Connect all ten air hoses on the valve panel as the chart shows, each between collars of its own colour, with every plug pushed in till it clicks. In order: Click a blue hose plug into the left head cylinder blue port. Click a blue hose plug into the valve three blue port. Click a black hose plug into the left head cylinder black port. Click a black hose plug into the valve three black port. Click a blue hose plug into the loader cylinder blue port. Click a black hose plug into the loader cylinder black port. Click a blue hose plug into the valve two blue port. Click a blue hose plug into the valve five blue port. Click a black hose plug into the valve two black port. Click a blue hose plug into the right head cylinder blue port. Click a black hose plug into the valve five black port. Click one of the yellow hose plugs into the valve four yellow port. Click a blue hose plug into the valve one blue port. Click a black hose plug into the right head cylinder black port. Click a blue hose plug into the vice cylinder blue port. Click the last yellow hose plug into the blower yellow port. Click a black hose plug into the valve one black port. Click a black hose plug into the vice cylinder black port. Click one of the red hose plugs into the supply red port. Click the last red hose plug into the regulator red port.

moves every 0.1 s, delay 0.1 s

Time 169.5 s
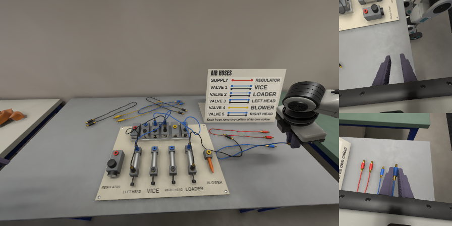C544 R619599314549587501493505400013e634535255 L385587282534594499501498400027e365543211 E499544

R456461516503501519500
R450466518503502519500
R446472519503502520500
R443478521503501520500e490488517
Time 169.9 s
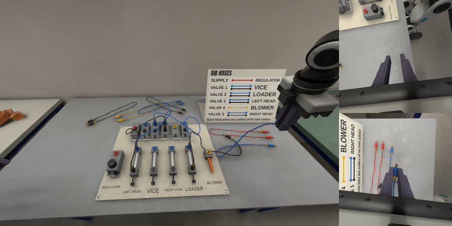C544 R597583322521598505489507401013e630530262 L385587282534594499501498400027e365543211 E499544

R441484522504501520500e489489517
R439489523503501521500e489493517
R438495522503501521500
R438501523503502521500
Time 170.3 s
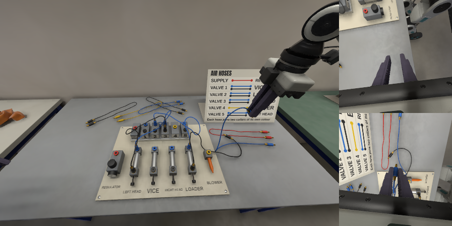C544 R570578332490599509485507401013e625526270 L385587282534594499501498400027e365543211 E499544

R438505523503502521500
R439511522502501521500e490510516
R441516522502501521500e491514515
R444522521502502522500e493521513
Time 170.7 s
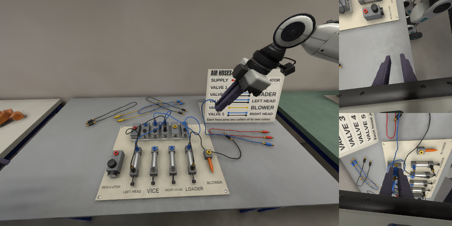C544 R543582342460591512482504402013e619531279 L385587282534594499501498400027e365543211 E499544

R448529519502502522500e495527510
R457536516502501520500e495532509
R467538513502501517500e497533504
R478537508502501512500e497528503
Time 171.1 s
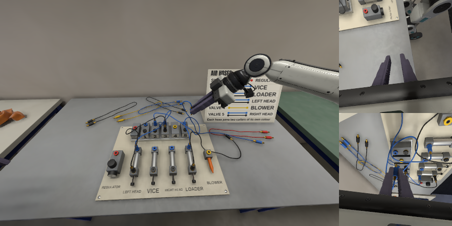C544 R523596349435575514479500402013e616544283 L385587282534594499501498400027e365543211 E499544

R489534504501501507500e498521501
R496525501501500504500
R500515500501500501500
R501508500
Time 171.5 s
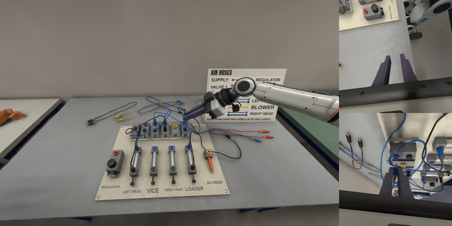C544 R520606350430570515479500402013e616549283 L385586282534594499501498400027e364543211 E499544

hold
hold
hold
hold
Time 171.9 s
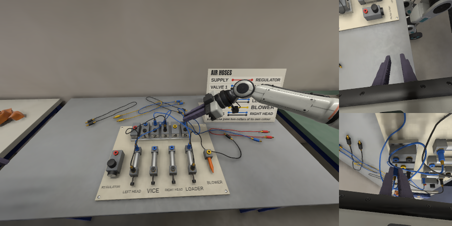C544 R520606350431570515479500402013e616550284 L385586282534594499501498400027e364543211 E499544

R500501500
R501503500
R502505501499500499500
R502505502499501499500
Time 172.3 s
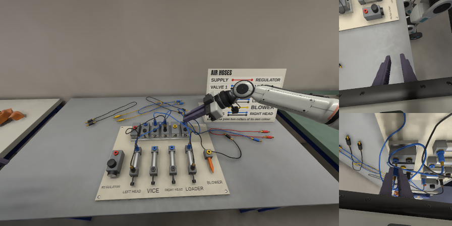C544 R520608350431571515478500402013e615550284 L385586282534594499501498400027e364543211 E499544

R501505501
R501505500
R500506500
R500506500
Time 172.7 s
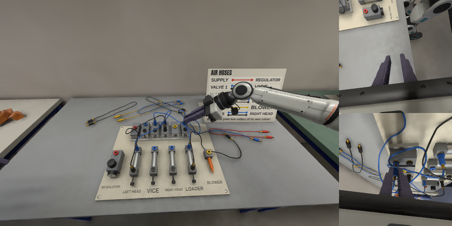C544 R521610351431571515478500402013e615551284 L385586282534594499501498400027e364543211 E499544

R500506499
R500508500
R500509500
R500509499500500499500
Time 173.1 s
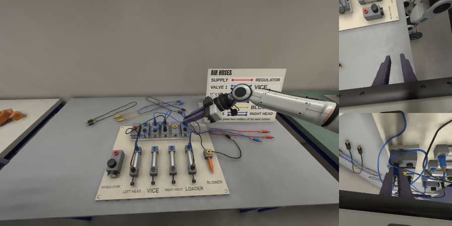C544 R521611351431570515478500402013e615552284 L385586282534594499501499400027e364543211 E499544

R500511499
R500513500
R500515500
R500513500
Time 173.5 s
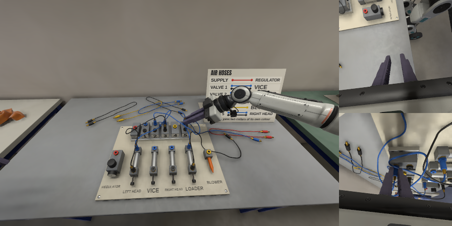C544 R521613351430570516478500402013e615553284 L385586283534594499501499400027e364543211 E499544

R500516500
R500501501500500499500
R500501500499500498500
hold
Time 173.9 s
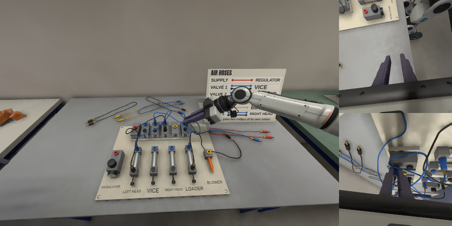C544 R521612351431570516478500402013e615553283 L385586282534594499501498400027e365543211 E499544

hold
hold
hold
R500501500499500499514
hold
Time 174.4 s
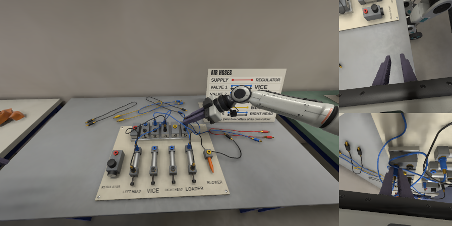C544 R520612351431571515478500402013e615553284 L385586282534594499501498400027e364543211 E499544

hold
R500501500
R501499500
R503495499
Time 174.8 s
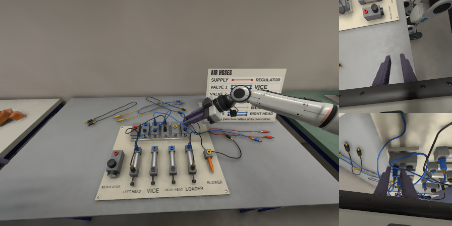C544 R521613351432571515478499402027e615553284 L385586282534594499501498400027e364543211 E499544

R507489498
R512482497499502500500
R517476496497504501500
R518473496492509502500
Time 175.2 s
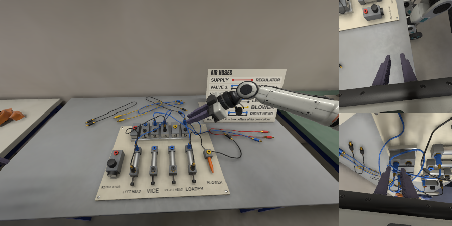C544 R527604349432571516473496404027e619550280 L385586282534594499501498400027e364543211 E499544

R517474496487515503500e511483489
R517477496482521504500
R518481495479525505500
R520484495478527506500
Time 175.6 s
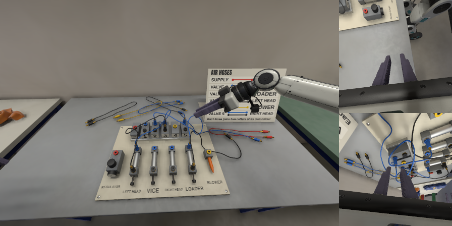C544 R534594347433571519448472420027e624543274 L385586282534594499501498400027e365543211 E499544

R522487495478528506500
R524491494478527506500
R525493493478527507500
R525496493479527508500
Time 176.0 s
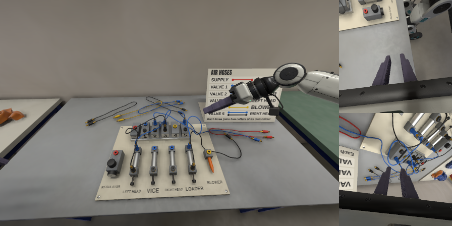C544 R544590345435572523426445462027e629540266 L385586282534594499501498400027e364543211 E499544

R526499493479527508500
R527501493479527508500e509497479
R527503493479527508500e509498478
R527504493479528509500e507500480
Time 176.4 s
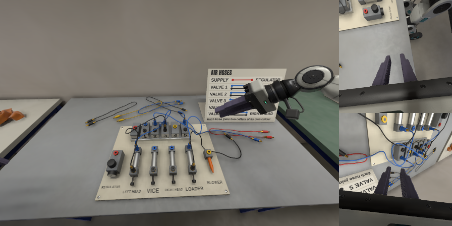C544 R556590341436572528429431514027e634540256 L385586282534594499501498400027e365543211 E499544

R527507493479528509500
R526508493480527509500
R525510493480527510500
R525512494480527510500
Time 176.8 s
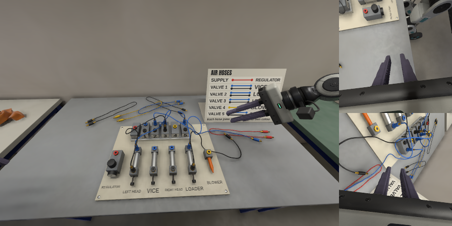C544 R568594338438572532456435562027e637541246 L385586282534594499501498400027e365543211 E499544

R525514494480527511500
R523516494480528511500
R522517494480528511500
R520518495481527512500
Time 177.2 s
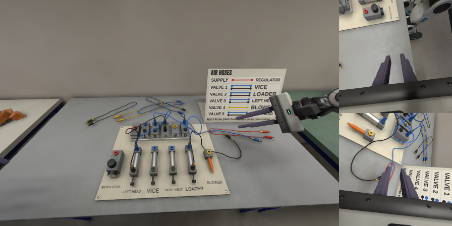C544 R579601336441572536499455589027e638543239 L385586282534594499501498400027e364543211 E499544

R518520495482527512500
R516522495482527512500
R513523496482526512500
R510523498485522510500
